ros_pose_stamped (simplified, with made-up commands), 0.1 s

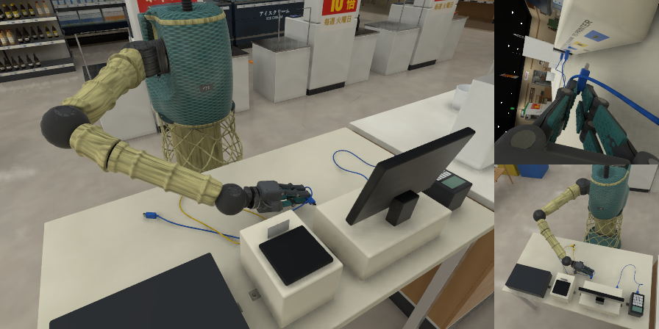R 805 95 853, 5 97 -25, -2 -25 -97, 11. Base. Camera 1350 -311 1444, -75 32 -58, 41 91 -3
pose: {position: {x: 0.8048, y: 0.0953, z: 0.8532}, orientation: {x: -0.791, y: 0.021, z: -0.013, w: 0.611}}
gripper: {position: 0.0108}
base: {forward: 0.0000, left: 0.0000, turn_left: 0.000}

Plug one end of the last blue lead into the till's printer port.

pose: {position: {x: 0.8183, y: 0.0998, z: 0.8399}, orientation: {x: -0.789, y: 0.007, z: -0.016, w: 0.615}}
gripper: {position: 0.0000}
base: {forward: 0.0001, left: 0.0000, turn_left: 0.000}
